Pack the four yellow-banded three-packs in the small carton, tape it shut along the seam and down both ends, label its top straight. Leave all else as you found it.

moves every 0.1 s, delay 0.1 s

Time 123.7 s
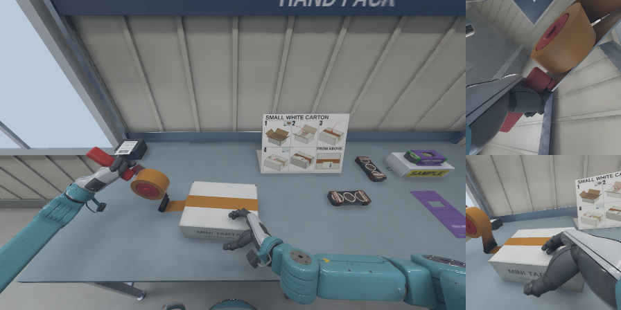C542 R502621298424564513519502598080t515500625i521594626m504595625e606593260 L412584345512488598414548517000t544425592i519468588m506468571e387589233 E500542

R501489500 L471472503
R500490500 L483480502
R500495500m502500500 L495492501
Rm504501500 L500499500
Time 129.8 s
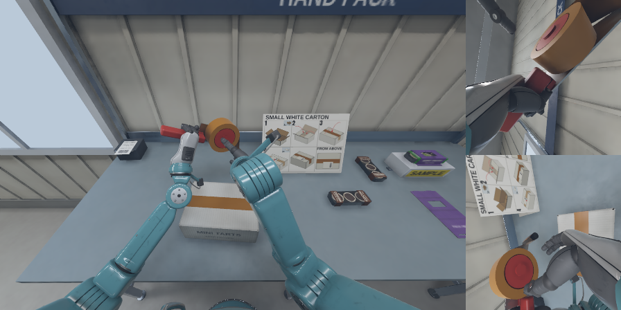C542 R502576339450506587534593513079t515500625i521594626m504594625e547604262 L463567359456490589447583484000t544425592i519468588m506468571e430609253 E500542

R503497494509488511500e531511487 L504490469515489502500
R502496494509488511500e530510486 L504489469515488503500
R502496495509488511500 L503490470515488503500
R502497496509488511500 L502490470516488503500
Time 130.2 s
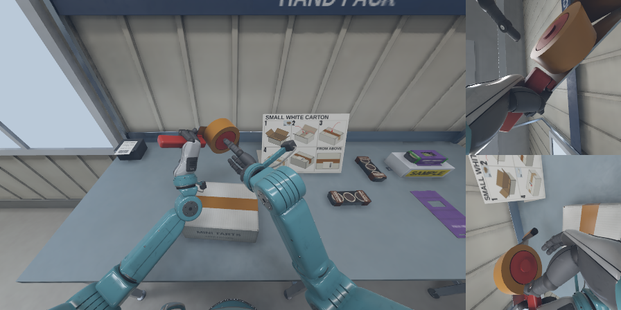C542 R503574336437487577516595528079t515500625i521594626m504594625e558609257 L463562346444469577444582493000t544425592i519468588m506468571e431610250 E500542

R503497495510488511500 L502490470516488502500
R503496495510488511500 L502489470516488502500e503500502
R502496496509488510500 L502489470516488503500e502499503
R501497496509488510500 L501489471516487503500
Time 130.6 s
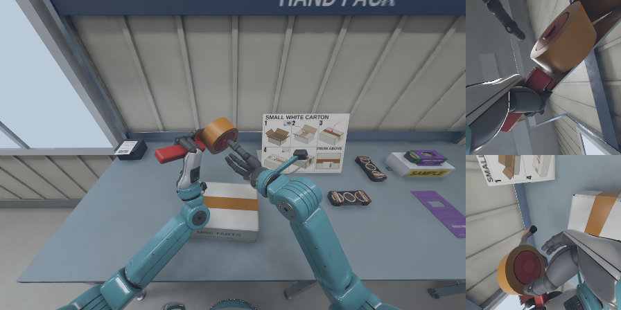C542 R503572334429467562495590542079t515500625i521594626m504594625e569611250 L464558333436451559440580501000t544425592i519468588m506468571e432611249 E500542

R501497496509488511500e525499492 L501489471516487502500
R502497496508489510500e520499493 L502489473515489502500
R502498498505494506500e511499496 L501493483510493501500
R501499499503498502500 L500497493
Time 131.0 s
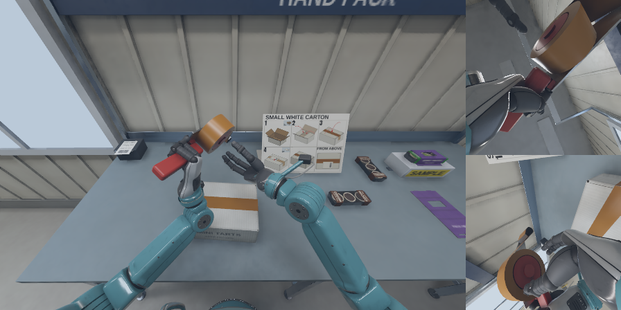C542 R504570332426450546475583550079t515500625i521594626m504594625e579611247 L465553321431438537435576507000t544425592i519468588m506468571e433611250 E500542

hold
L500499500502499499500
R500500500
hold
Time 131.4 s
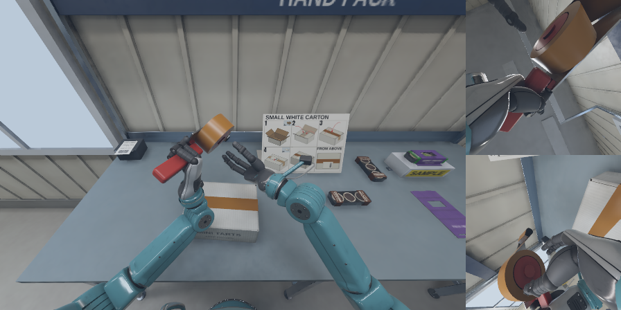C542 R504570332426449544474582551079t515500625i521594626m504594625e580610246 L465553320431436534434575508000t544425592i519468588m506468571e433610250 E500542

Rt500494500i500506500m500506500
Rt500489498i500511499m500512500
Rt500485495i500515495m500516497
Rt500483493i500516492m500517493
